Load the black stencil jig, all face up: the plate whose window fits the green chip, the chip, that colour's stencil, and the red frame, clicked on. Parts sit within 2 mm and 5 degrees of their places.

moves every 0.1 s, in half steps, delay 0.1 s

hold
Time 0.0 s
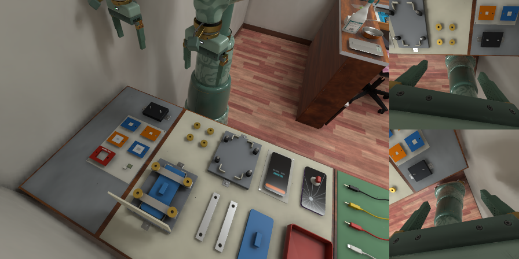C554 R448593414500600501420500561110e477530479 L513590366500600499421501561110e567531414

hold
Re483500507
hold
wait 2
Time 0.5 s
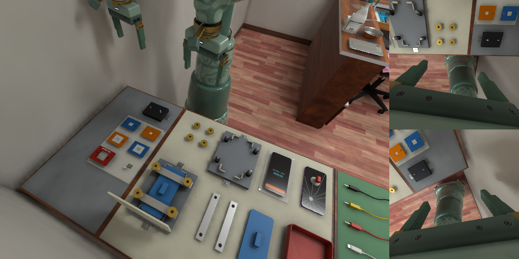C554 R448593414500600501420500561110e475530480 L513590366500600499421501561110e567531414

hold
B500500501
B503502507
B507505517
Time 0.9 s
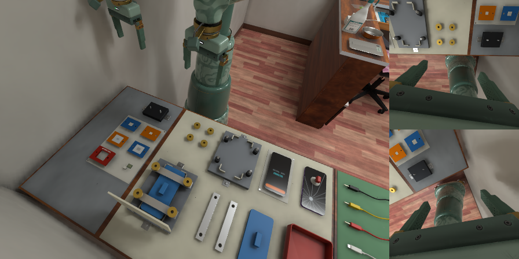C554 R448593414500600501420500560110e475530479 L513590366500600499421501561110e568531414

B513509529
B517513540
B521516550
B524519558
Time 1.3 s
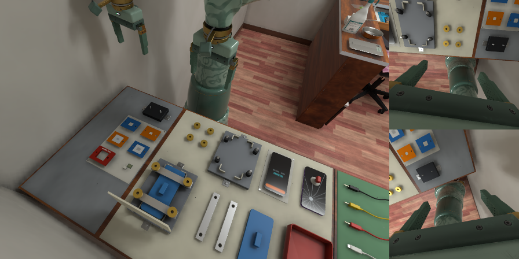C554 R453593399500600501415500553110e474530464 L522590358500600499416501554110e573531410

B527521565
B528522569
B529523571
B529523570
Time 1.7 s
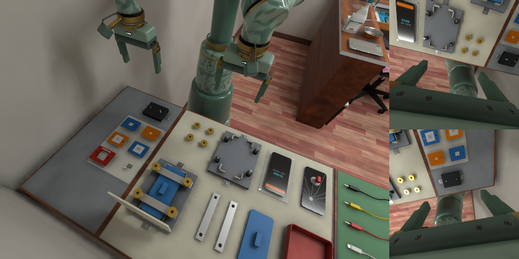C554 R468593371500600501407500536110e477530438 L544590343500600499407501537110e584531404

B528522569
B526521565
B524519558
B521516550
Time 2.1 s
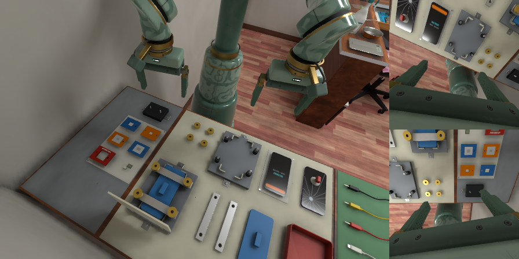C554 R489593345500600501401500517110e484530413 L569590332500600500402500518110e596531400

R499498503 L499498503 B517512541
B512509530
B508506518
hold
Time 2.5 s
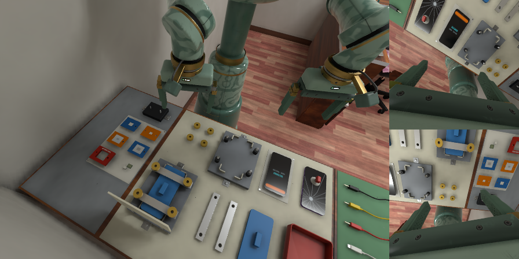C554 R503593332500600501400500506110e489530402 L583590329500600500400500507110e602531399

hold
hold
hold
hold
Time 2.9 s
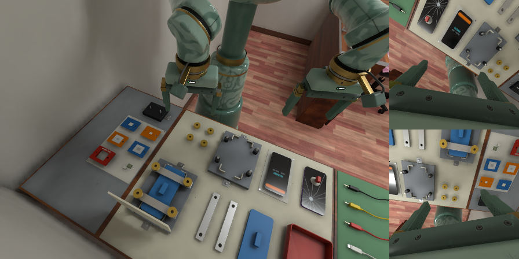C554 R503593332500600501400500506110e489530402 L584590329501600500400501507110e602531399

hold
hold
hold
R484496508500502500500 L498492501
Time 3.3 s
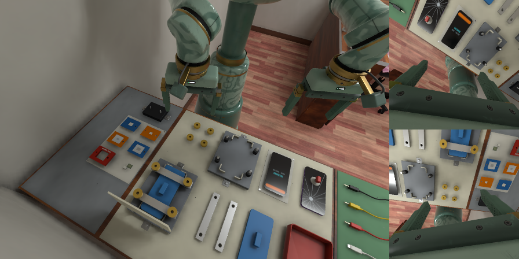C554 R504593332500600501400500506110e489530402 L584590329500600500400501507110e602531399

R466494516500504500495 L500484500
R438490528500508500500 L500478500
R419486539500514500493 L501474502
R405484546500518500500 L499468503
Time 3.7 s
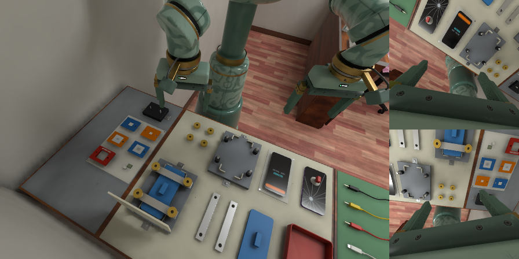C554 R495591336500600501401500510101e485532409 L584587329500600500400500507110e601531400

R401482548500522500496 L498466501
R398482547500524500500 L500466500
R398482547500524500496 L500464500
R397482548500524500500e459498542 L500464500
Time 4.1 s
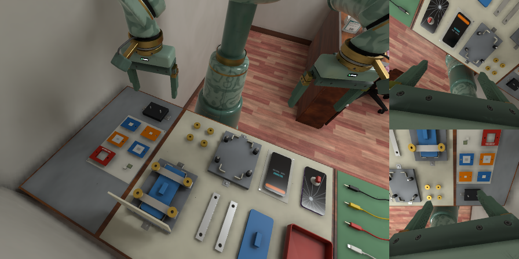C554 R474588346501600500403500526093e478533419 L584580329500600499400500507110e597531400

R398482547500522500496 L500466500e494498497
R402484545500518500500 L500468500e502500495
R412486543501516502500 L501472502e502500495
R433488531501512502500 L500476500e500498496
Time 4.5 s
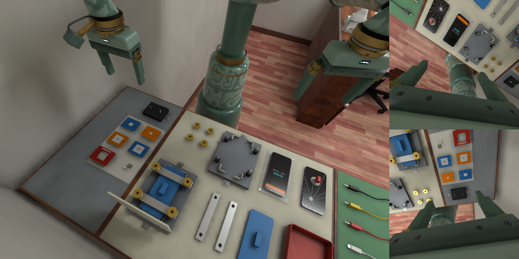C554 R453584356501600500408501539089e470532426 L584573329501600499400501507110e597531400

R456492519 L500482500e502498495
R480496509 L502490499
hold
L500498500
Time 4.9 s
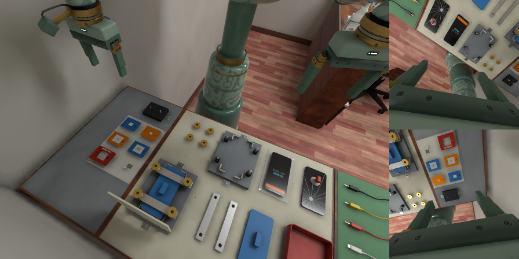C554 R445583359500600500410500543089e468531427 L584570329501600499400501507110e597531399

hold
hold
R500504500 L500506500
R500514500e503516501 L500514500e502514499
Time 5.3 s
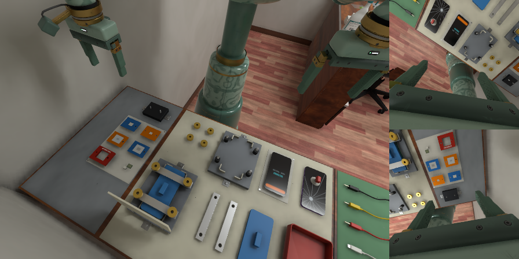C554 R445583359500600500410500543089e468531427 L584570329501600499400501507110e597531399

R501524502e504530500 L501524502e500528500
R501534502e504540500 L501534502e497540499
R500542500e503542501 L500542500e500542500
R500552500e500544500 L500552500e504544500
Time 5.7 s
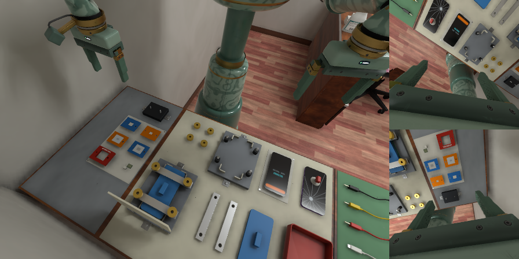C554 R445590359500600500410500543089e468538427 L584577329501600500400501507110e597538399

R500554500e501544502 L500554500e507544501
R500548500e501544502 L500548500e504544500
R500542500e503544501 L501542502e500544500
R500542500e503544501 L501542502e498544501
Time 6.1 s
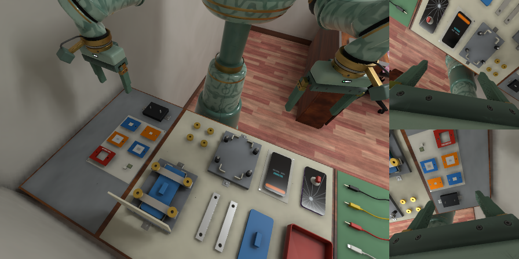C554 R445600359500600500410500543089e468547427 L584588329501600500400501507110e598547399

R501544502e503544501 L500544500e500544500
R501544502e501544502 L500544500e502544499
R500542500e500544500 L500542500e500544500
R500542500e502544499 L501542502e498544501
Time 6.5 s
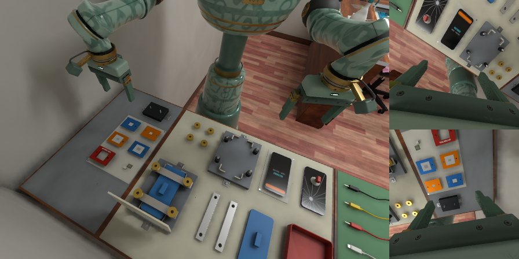C554 R445610359500600500410500543089e469557427 L584597329501600500400501507110e598556399

R500540500e502544499 L500540500e497544499
R500542500e503544501 L500544500e500544500
R498544501e502544499 L500544500e500544500
R500544500e502544499 L501544502e500544500
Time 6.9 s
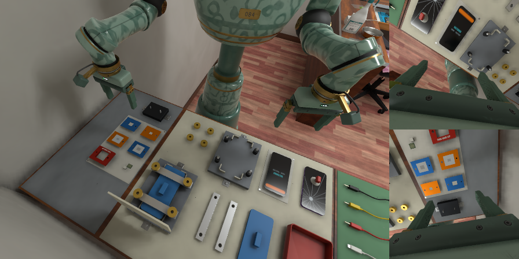C554 R445619359500600500410500543089e469566427 L584606329501600500400501507110e598565399

R501542502e502544499 L501542502e500544500
R500540500e503544501 L500542500e499544498
R500542500e502544499 L500542500e499544498
R500542500e502544499 L500542500e497544499
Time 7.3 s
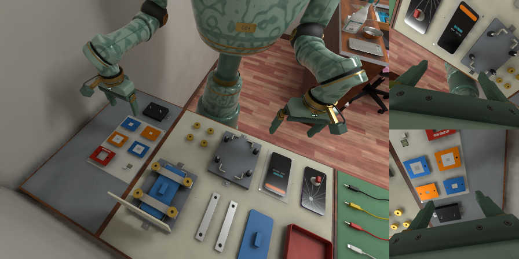C554 R445628359500600500410500543089e469575427 L584615329501600500400501507110e598574399

R500542500e503544501 L500542500e498544501
R500544500e503544501 L500544500e500544500
R500542500e504544500 L500540500e497544499
R500532500e506544499 L501532502e493544499
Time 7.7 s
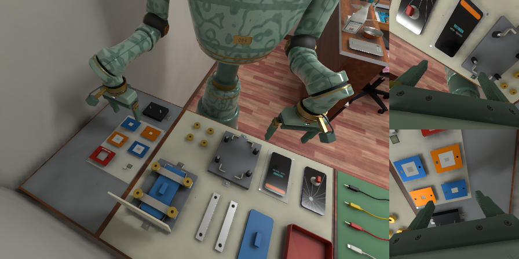C554 R445637359500600500410500543089e470584427 L584624329501600500400501507110e598584399

R500520500e505536497 L500522500e490536498
R500510500e505520497 L500512500e495520498
hold
hold
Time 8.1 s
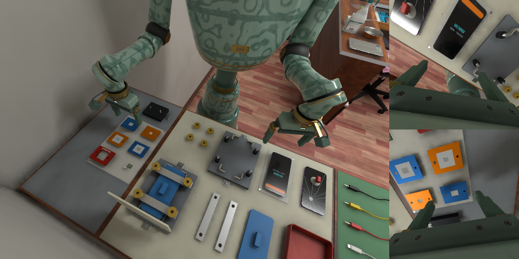C554 R445639359500600500410500543089e471589426 L584627329501600499400501507110e596588399

hold
hold
R499514503500500500494
R499526503500500500488
R499536503
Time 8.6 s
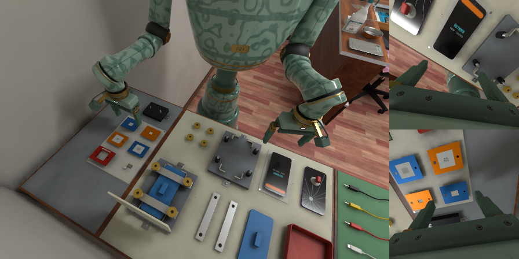C554 R445641359500600500410500543077e470589427 L584627329501600500400501507110e596588399

R498538501
R498530501
R500518500
R501508502
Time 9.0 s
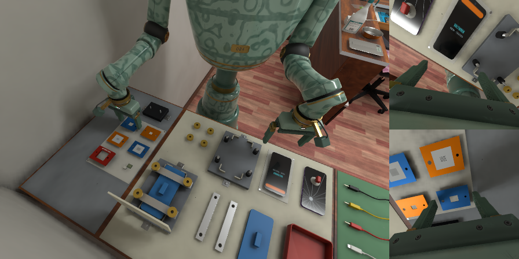C554 R445648360500600500410500543077e469589427 L584627329501600500400501507110e596588399

hold
R500500500
R500500500500500500487
hold
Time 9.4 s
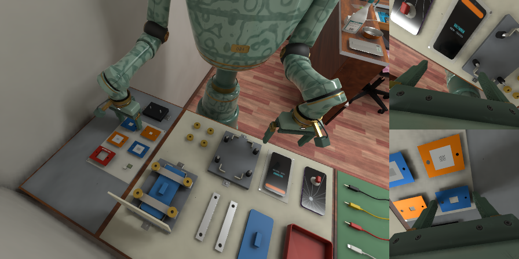C554 R445649360500600500410500543077e469589427 L584627329501600500400501507110e596588399

hold
R500500500498500501497
hold
hold
